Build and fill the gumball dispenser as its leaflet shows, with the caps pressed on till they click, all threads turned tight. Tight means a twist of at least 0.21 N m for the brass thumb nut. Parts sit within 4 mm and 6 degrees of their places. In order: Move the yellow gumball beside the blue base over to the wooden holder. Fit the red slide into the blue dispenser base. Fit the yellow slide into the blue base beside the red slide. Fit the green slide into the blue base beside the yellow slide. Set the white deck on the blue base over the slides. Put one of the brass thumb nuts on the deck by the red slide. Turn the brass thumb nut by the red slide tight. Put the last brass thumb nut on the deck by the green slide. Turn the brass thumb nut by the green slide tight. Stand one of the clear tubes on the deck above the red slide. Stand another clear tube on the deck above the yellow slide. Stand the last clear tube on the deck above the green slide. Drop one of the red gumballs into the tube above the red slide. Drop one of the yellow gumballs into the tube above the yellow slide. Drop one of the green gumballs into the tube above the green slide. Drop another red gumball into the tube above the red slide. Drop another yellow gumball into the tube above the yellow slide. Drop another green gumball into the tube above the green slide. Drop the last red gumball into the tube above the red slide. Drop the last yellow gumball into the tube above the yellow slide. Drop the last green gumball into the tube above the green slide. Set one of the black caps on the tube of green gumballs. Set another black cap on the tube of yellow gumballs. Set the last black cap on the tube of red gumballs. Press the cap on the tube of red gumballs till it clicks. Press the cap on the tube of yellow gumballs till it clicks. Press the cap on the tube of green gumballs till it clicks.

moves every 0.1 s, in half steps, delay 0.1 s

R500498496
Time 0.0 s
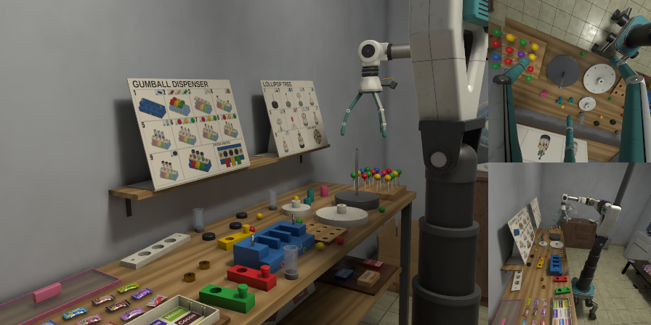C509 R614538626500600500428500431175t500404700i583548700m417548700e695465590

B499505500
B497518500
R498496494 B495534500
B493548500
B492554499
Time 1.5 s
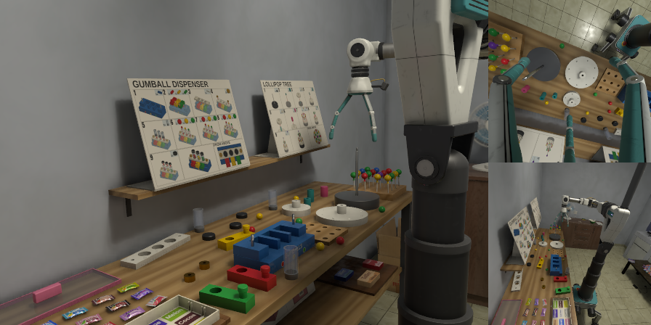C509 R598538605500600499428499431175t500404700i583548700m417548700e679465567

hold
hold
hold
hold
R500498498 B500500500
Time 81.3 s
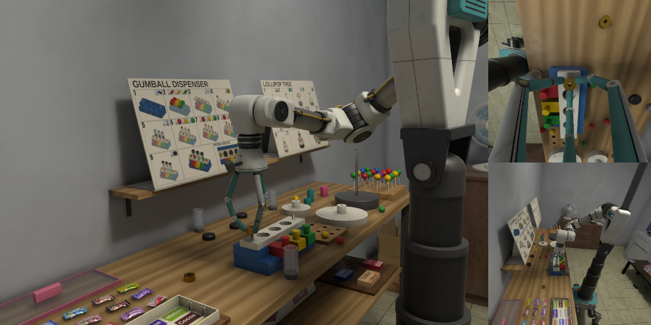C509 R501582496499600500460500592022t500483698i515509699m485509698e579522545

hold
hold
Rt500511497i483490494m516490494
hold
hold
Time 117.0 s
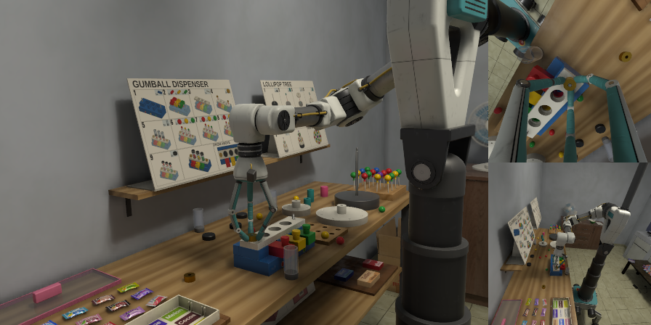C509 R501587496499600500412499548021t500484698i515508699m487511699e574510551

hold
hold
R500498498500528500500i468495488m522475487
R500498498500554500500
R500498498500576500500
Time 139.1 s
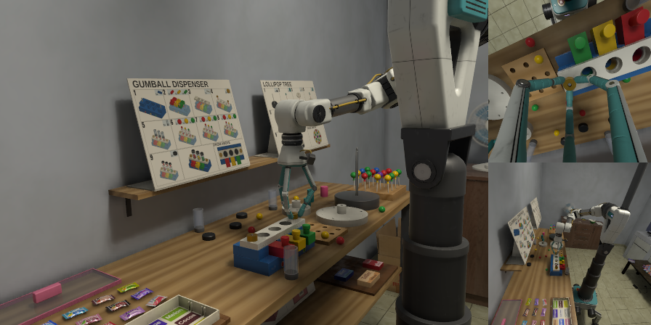C509 R532586537500600500402500517022t500483699i515509699m485509699e615501573

R498498496500642500500
R500498496500642500500e513538483
R498498496500642500500
R498498496500642500500
R500498496500642500500t500508497i488494496m510494496
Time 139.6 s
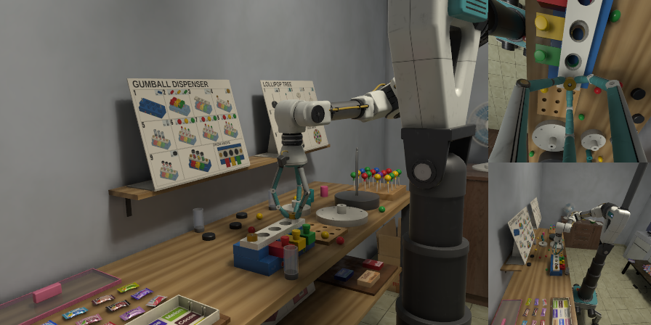C509 R532586537500600500454500589022t500483699i515509699m485509699e617508570

R500498496500644500500t500499500i500499500m501500500e511538477
R500498498502616498500i501500500m499500500
Rt500498500i501501500m499500500
R500498498500524500500t500498500i501502500m498500500
R500498498500498500500t500497500i501502500m498501500
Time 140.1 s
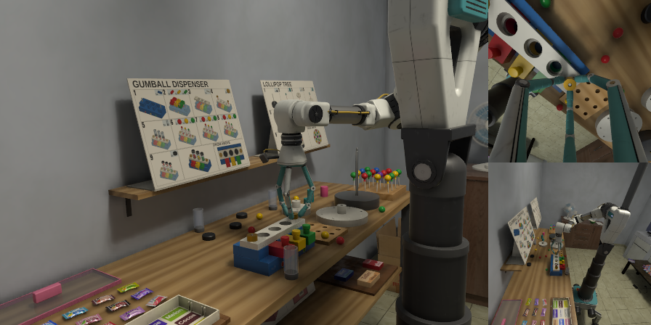C509 R532586537500600500541500591026t500481699i518509700m483510700e618515566

R500498498500468500500t500497500i502502500m497501500
R500498496500426500500i502502500
R500498496500388500500t500498501i502501500
R500498496500366500500e497456524
R500496498500360500500m499500500
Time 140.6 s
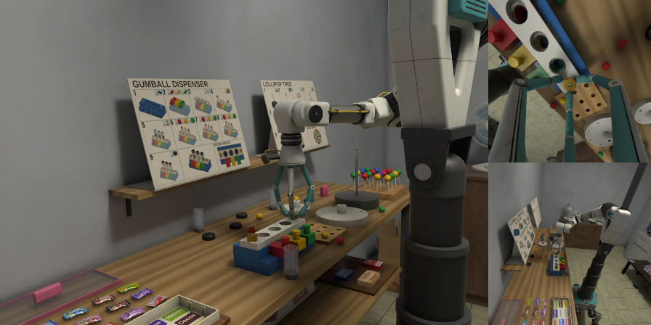C509 R532586537500600500501500600033t500477699i520512700m480512700e617511568

R500496498500360500500
R502498498500358500500
R502498498500358500500e497458522
R500498498500358500500
R500498498500360500500
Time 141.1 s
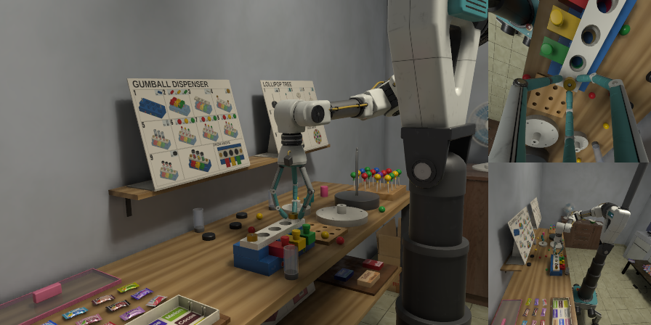C509 R532586537500600500415500553034t500477700i520512700m479512700e615502572

R500498498500360500500
R500498498500358500500e493458514
R500498498500358500500
R498498496500358500500
R500498496500360500500
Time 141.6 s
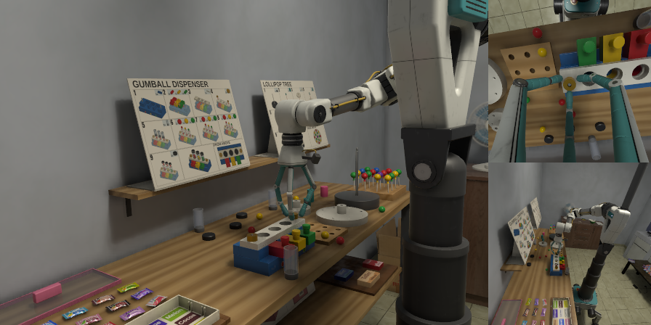C509 R532586537499600500407500464034t500477700i520512700m479512700e614496575

R500498498500358500500e487460511
R500496498500358500500
R500496498500358500500
R500498496500360500500
R500498496500360500500
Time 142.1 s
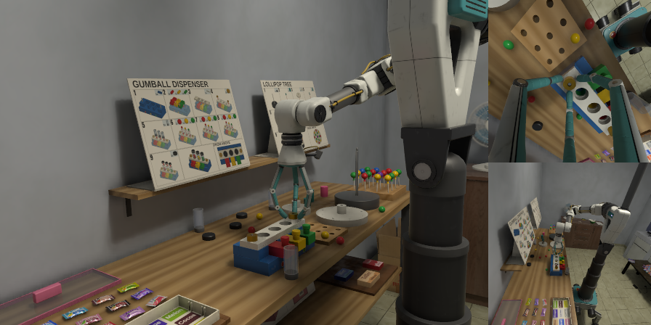C509 R532586537500600500482499402034t500477700i520512700m479512700e611488577

R500498496502358500500e484462507
R500498498502358500500
R500498498500358500500
R500498498500358500500
R500498498500358500500
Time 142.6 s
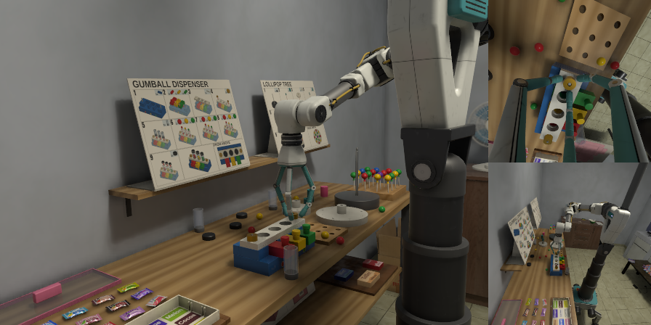C509 R532586537500600500581500441034t500477700i520512700m479512700e606479578

R500498496500358500500e484460503
R500498496500360500500
R500496498500360500500
R500498498500386500500t500506500i495497500m505498500
hold
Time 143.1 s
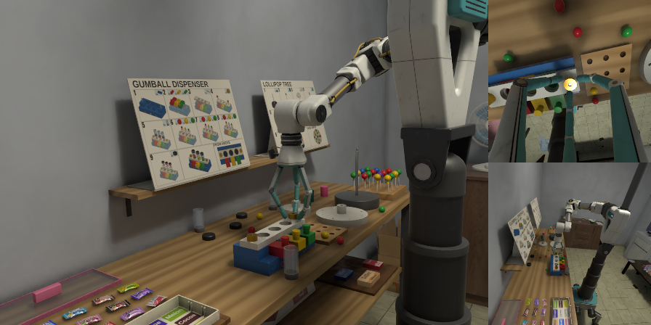C509 R532586537500600500593500537034t500477700i520512700m479512700e602472578

R500498496500474500500t500506500i495497500m505497500
Rt500505500i499499500m505497500
Rt500504498i495497498m504497498
Rt500510496i487492495m512493495
Rt500512495i483490493m515491493
Rm515492494
R500496498500508500500
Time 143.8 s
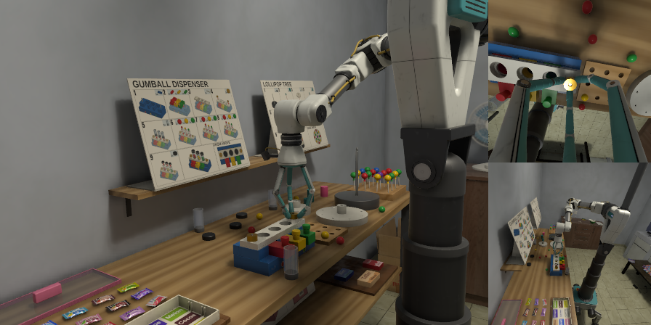C509 R532586537500600500584500555023t500483699i516509699m485509699e602471578

R500496498500546500500t500511497
R500496498500590500500m514491495
R502498498502624500500
R500498498502638500500e520530501
R502498496500642500500
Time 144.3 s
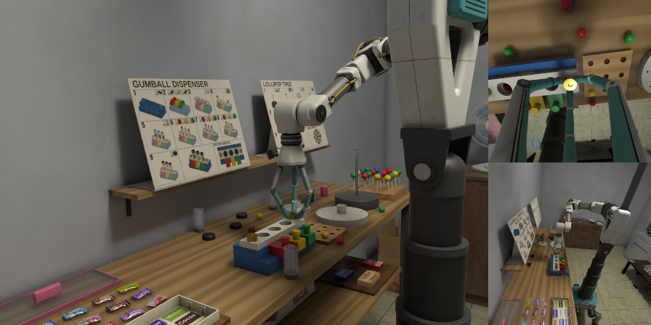C509 R532586537500600500598500518022t500483699i516509699m485509699e604475578

R500496498500642500500i484493495m513492495
R502496496500642500500
R502498496500642500500t500513496i483492494m514491495
R502498496500644500500t500512496i484492494m514492495e522534497
R500498496500644500500t500513496i482491494m516491494
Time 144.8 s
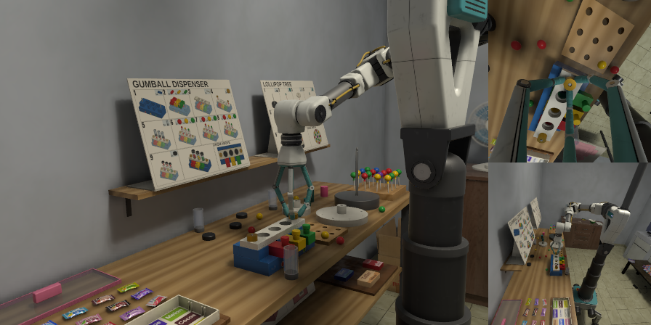C509 R532586537500600500567500425022t500483699i516509699m485509699e608482578

R500498496500642500500t500515495i480490493m518490493
R500496496500642498500t500517494i478489492m520489492
R500496494500642500500e516532493
R500498494500642500500
R500498494500642500500
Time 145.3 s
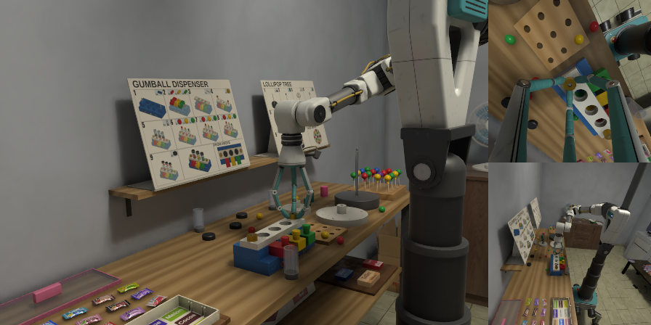C509 R532586537500600500470500405022t500483699i515509699m485509699e611490576

R500496494500642500500
R500496494500642500500
R498496494500642500500e515534489
R498496494500642500500
R498496496500642500500
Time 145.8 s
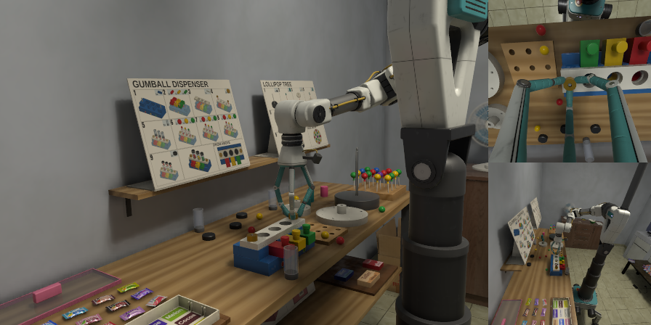C509 R532586537500600500401500486022t500484699i515509699m484509699e614499574

R498498496500642500500i480488492m521489492
R498498496502642500500e513536485
R498498496502642500500t500513496i483489493m518491493
R498496496502642500500t500512496i485491494m516492494
R498496496500644500500e515538481
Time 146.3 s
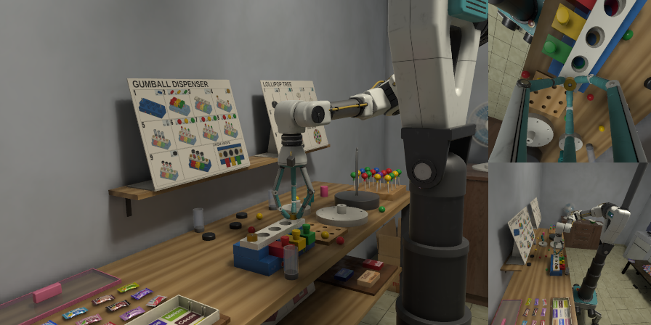C509 R532586537500600500429500571022t500484699i515509699m485509699e616505571

R498496496500644500500t500510497i487493495m513493495
R498498496500642500500t500503499i495497499m504497499
R500498498502634500500t500499500i501500500m499500500e513536479
R500498498502592500500t500498500i501500500m499500500
R500498498502546500500t500498500i501501500m499500500
